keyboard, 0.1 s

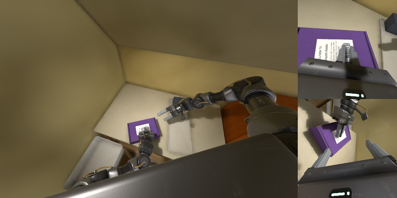R 99 661 357, -84 50 -23, -48 -87 -11, 110. L -17 787 320, 1 55 83, 100 0 -1, 13. Base. Camera 876, 0 78 63, 100 0 0

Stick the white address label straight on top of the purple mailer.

L> a4 r12 s1
